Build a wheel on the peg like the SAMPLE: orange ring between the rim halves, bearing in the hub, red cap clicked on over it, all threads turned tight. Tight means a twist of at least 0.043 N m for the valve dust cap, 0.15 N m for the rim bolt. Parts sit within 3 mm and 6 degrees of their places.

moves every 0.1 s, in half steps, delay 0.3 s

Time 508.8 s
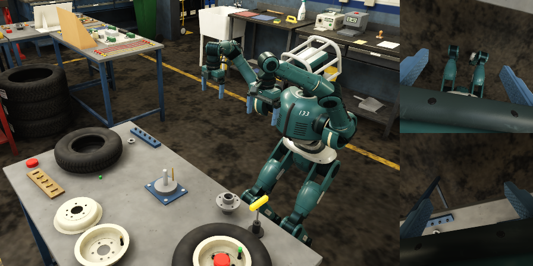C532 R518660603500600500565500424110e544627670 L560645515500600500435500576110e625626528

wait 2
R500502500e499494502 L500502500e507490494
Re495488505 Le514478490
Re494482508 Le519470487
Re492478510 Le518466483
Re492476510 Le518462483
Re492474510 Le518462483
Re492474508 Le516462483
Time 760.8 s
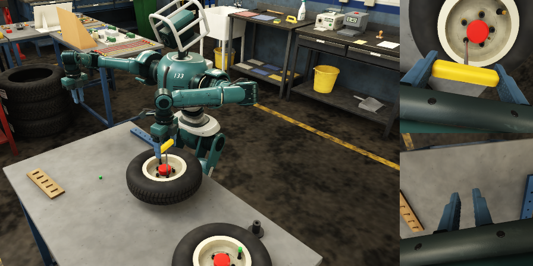C532 R357670599500600499565500576020e356643669 L470673500499600500551500586084e544619516

L499512498
L499516498500502500500
L500514500500510500500
L500508500500550500500
L500502500500594500500e499506498
L500502500500614500500
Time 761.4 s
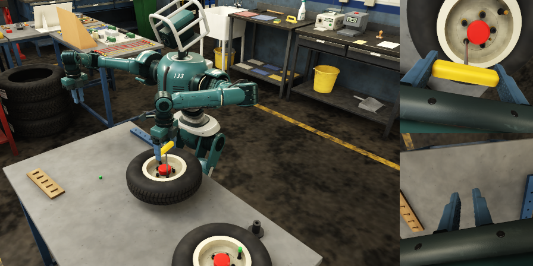C532 R357670599500600499565501576020e356643669 L470676500500600501552500585084e544620515

L500502500500618500500
L502502499500618500500
L502502499501616502500e501508498
L502502499501618502500
L500502500500618500500
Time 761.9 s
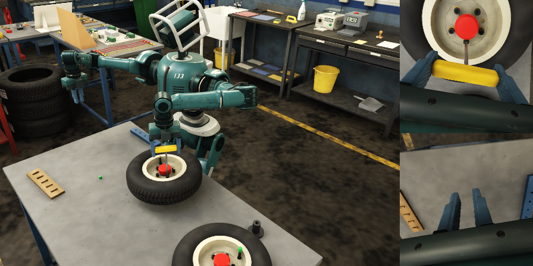C532 R357670599500600499565501576020e356643669 L470676500501600500599499511084e544622514

L499502498500618500500
L499502498500618500500e499506498
L499502498500618500500
L499502498500618500500
L499502498500618500500
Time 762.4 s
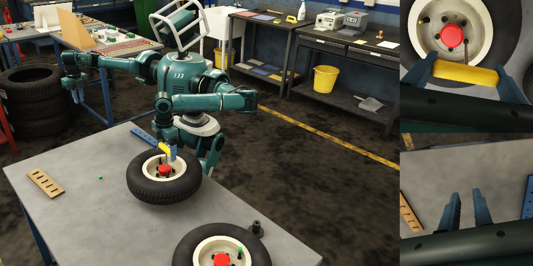C532 R357670599500600499565501576020e356643669 L470676500501600500554500416084e544625513

L499502498500618500500e502504499
L500502500500616500500
L498502501500616500500
L498502499500618500500
L499502498502620499500e504506499
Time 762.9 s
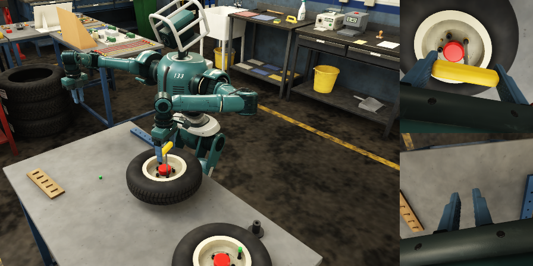C532 R357670599500600499565501576020e356643669 L470676499501600500448500414084e544627513

L500502500501618502500
L500502500500618500500
L498502501500618500500e498506499
L498502501500618500500
L498502501500618500500
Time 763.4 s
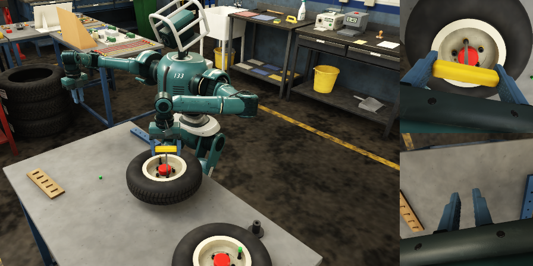C532 R357670599500600499565501576020e356643669 L470676499500600499400500508084e544629512

L500500500500608500500e499506498
L500498500500560500500
L500494500500508500500
L500488500
L500482500500488500500
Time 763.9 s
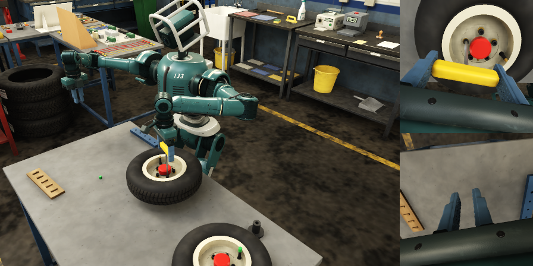C532 R357670599500600499565501576020e356643669 L470676499499600500456500590084e544631512

L500486500500450500500
L500492500500406500500e499488502
L500498500500388500500e501486504
L500498500500384500500
L500500500500384500500
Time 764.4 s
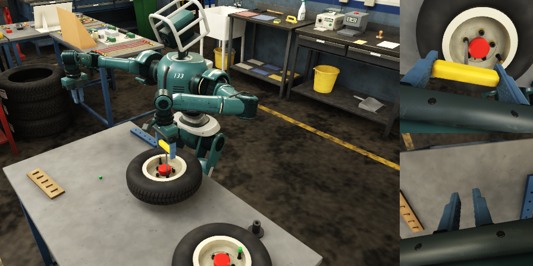C532 R357670599500600499565501576020e356643669 L470674499499600500433500574084e544630512

L502500499500384500500
L502500499500384500500e501488504
L502500499500384500500
L500498500500384500500
L500500500500384500500
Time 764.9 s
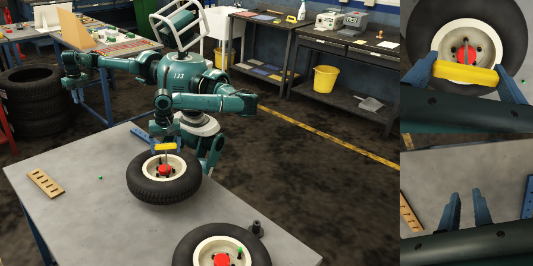C532 R357670599500600499565500576020e356643669 L470674499500600500403500474084e544628512

L500500500500384500500e501488504
L501500502500382500500
L501498502498384501500
L501500502498384501500
L500500500500384500500e499486504
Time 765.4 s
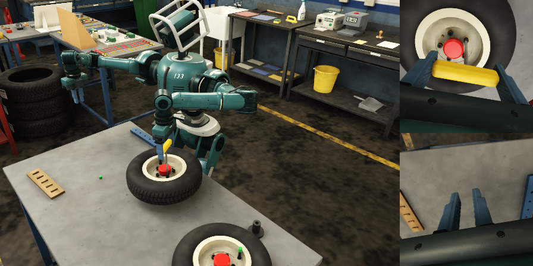C532 R357670599500600499565500576020e356643669 L470674499501600500479500402084e544626513

L500500500502384499500
L498498501500382500500
L498500501500382500500
L501500502500382500500e499486504
L500500500500384500500
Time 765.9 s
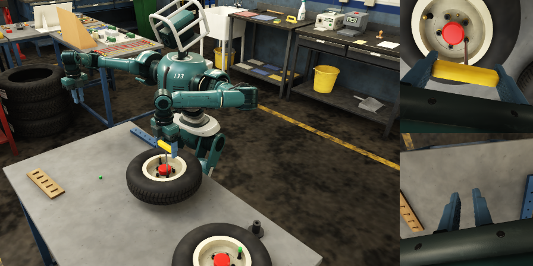C532 R357670599500600499565501576020e356643669 L470673500500600501577500436084e544623514

L498500501500384500500
L498500501500384500500
L500498500500384500500e500484506
L500498500500392500500
L500498500500432500500
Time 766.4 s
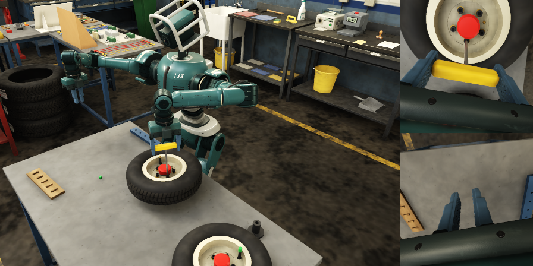C532 R357670599500600499565500576020e356643669 L470674500500600501591500541084e544621515

L500500500
L500500500500496500500
hold
hold
L500506500
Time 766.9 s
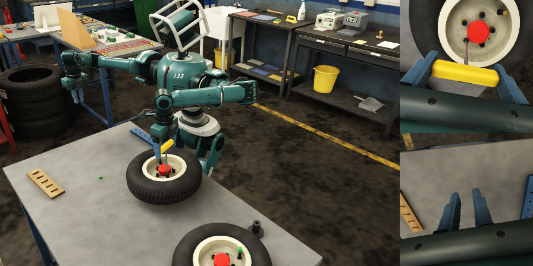C532 R357670599500600499565500576020e356643669 L470673500499600500550500587084e544618516

L500512500500502500500
L502514499502504499500
L500512500502512499500
L500508500500552500500
L500504500500594500500e499508496
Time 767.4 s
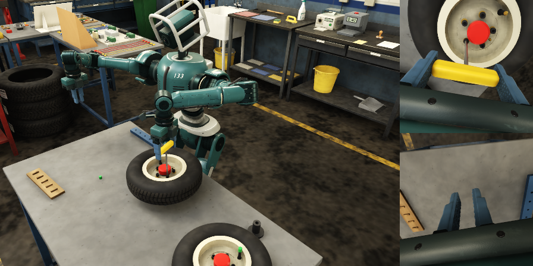C532 R357670599500600499565500576020e356643669 L470675500499600500551500586084e544619516

L502502499500612500500
L502502499500618500500
L502502499500618500500
L500502500502618499500e499506498
L500502500502618499500
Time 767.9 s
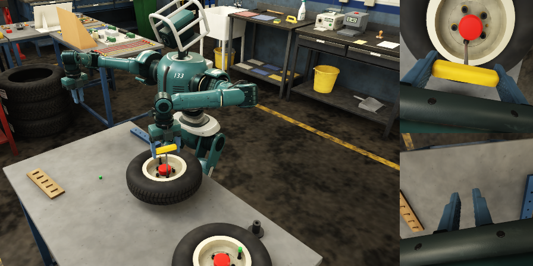C532 R357670599500600499565501576020e356643669 L470676500500600501594500533084e544621515

L500502500500618500500
L502502499501618502500
L501502498502620501500e501508498
L499502498502618499500
L500502500500618500500
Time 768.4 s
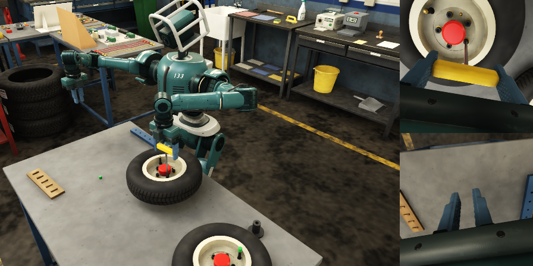C532 R357670599500600499565500576020e356643669 L470676500501600500571499430084e544624514

L500502500500618500500e501510498
L500502500500618500500
L500502500502618499500e499506498
L499502498502618499500
L500502500502618499500
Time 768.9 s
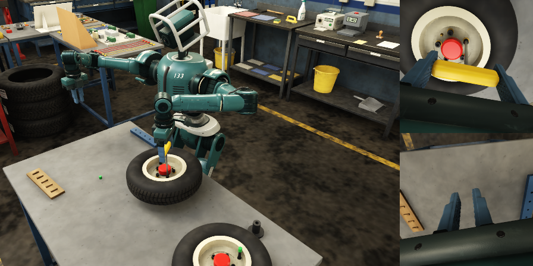C532 R357670599500600499565501576020e356643669 L470677499501600500468500405084e544626513

L500502500500616500500e502506499
L500502500500618500500
L500500500502618499500
L500500500502618499500e499506498
L500500500500618500500
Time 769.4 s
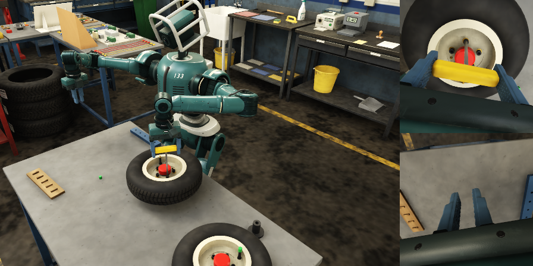C532 R357670599500600499565501576020e356643669 L470677499500600499401500487084e544628512

L501500502500618500500
L500500500500608500500e498504499
L500496500499560498500
L500492500499508498500
L500486500499492498500
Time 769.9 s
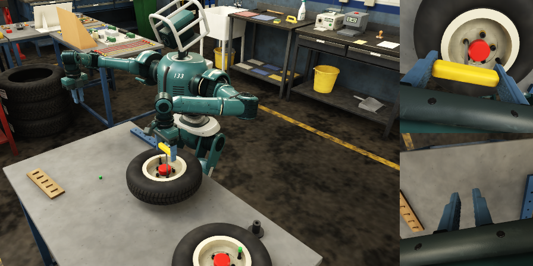C532 R357670599500600499565501576020e356643669 L470677499499600500444500583084e544631512

L500484500500486500500
L500488500500450500500
L500492500500408500500
L500496500500388500500e501486504
L502500499500384500500
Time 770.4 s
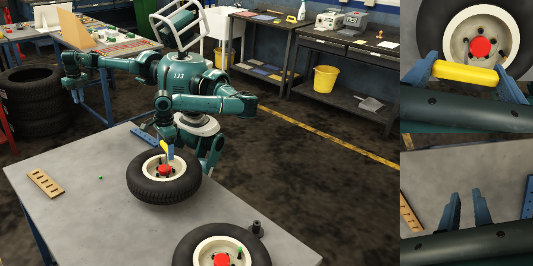C532 R357670599500600499565501576020e356643669 L470674499500600500447500585084e544630512

L502500499498384501500
L500500500500384500500
L500500500500384500500e499490502
L500500500500384500500
L500498500500384500500
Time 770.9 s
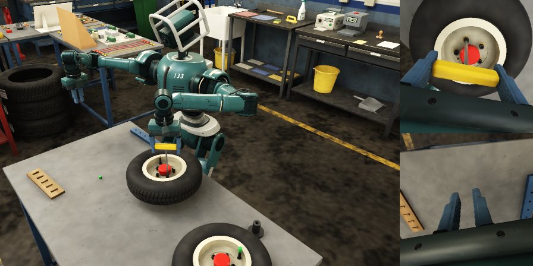C532 R357670599500600499565501576020e356643669 L470674499500600499400500497084e544628513

L502500501500384500500e499490502
L501500502499384498500
L501498502498384499500
L500500500498382501500e501488504
L500500500500384500500
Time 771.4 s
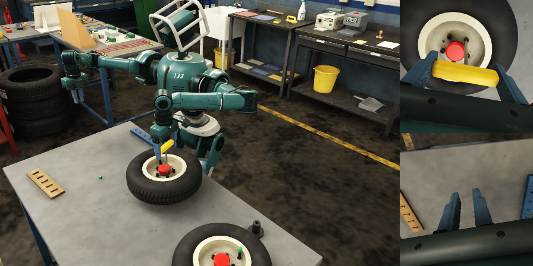C532 R357670599500600499565500576020e356643669 L470674499501600500457501410084e544626513

L500498500500384500500
L500500500500384500500
L499500502500384500500e502486506
L499500502500384500500
L498498501498384499500
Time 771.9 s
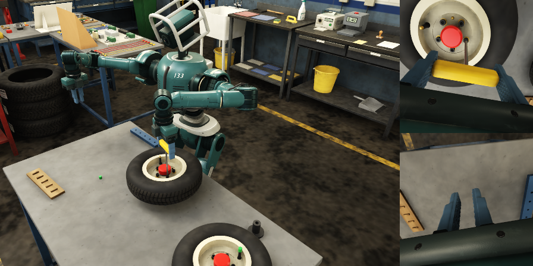C532 R357670599500600499565500576020e356643669 L470674499501600501561500421084e543623514

L500500500499384498500
L500500500500384500500e502486506
L500500500500384500500
L500498500500384500500
L498500501500390500500
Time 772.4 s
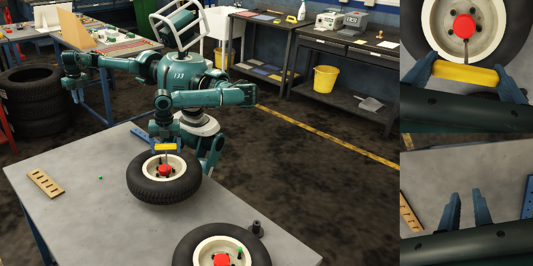C532 R357670599500600499565500576020e356643669 L470674500500600501598499518084e543620515

L498500501500432500500e497488505
L500500500499476498500
hold
L500500500500500500500
hold
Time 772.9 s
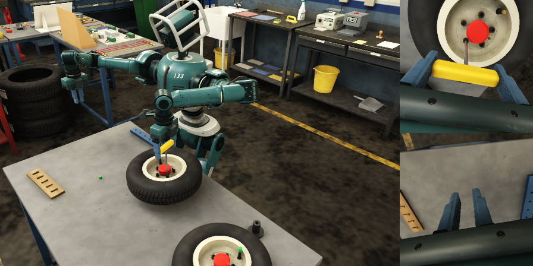C532 R357670599500600499565500576020e356643669 L470674500500600501551500586084e544617516

L502504499
L502510499
L500514500501502502500
L499514498501510502500
L502510499500550500500
L500504500500590500500
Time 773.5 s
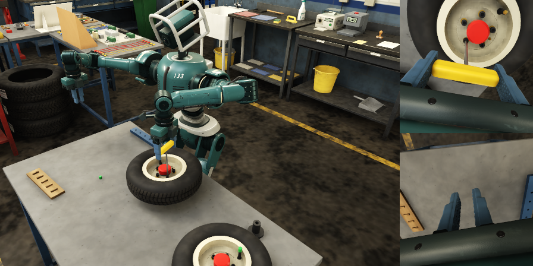C532 R357670599500600499565501576020e356643669 L470675500500600501551500586084e544617516

L500500500498610501500
L500500500500614500500e501508498
L500500500501612502500
L500500500500612500500
L500500500498614501500e501508498
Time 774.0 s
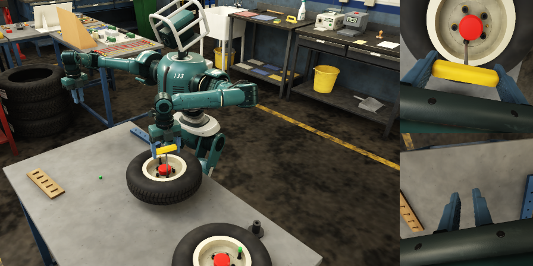C532 R357670599500600499565501576020e356643669 L470677500500600501594500535084e544621515

L502500499501612502500
L502500499501612502500
L499502498500614500500e501506498
L500502500500614500500
L500502500500612500500
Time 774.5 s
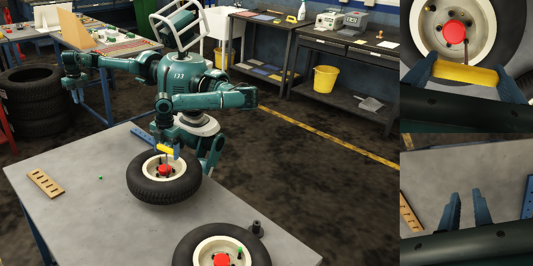C532 R357670599500600499565501576020e356644669 L470677500500600501576500435084e544623514

L500500500500612500500
L499500498500614500500e499506498
L499500498500614500500
L500502500500614500500
L500502500500614500500e502504499
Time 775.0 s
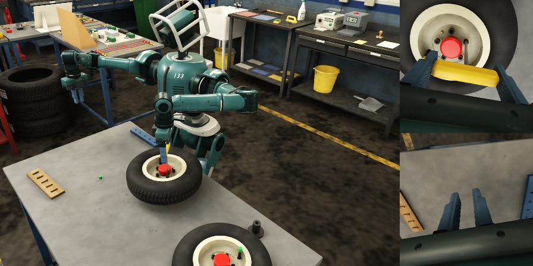C532 R357670599500600499565500576020e356643669 L470677499501600500480500402084e544626513

L500500500500608500500
L500500500500588500500
L500500500500568500500
L500500500500558500500
L500500500500556500500
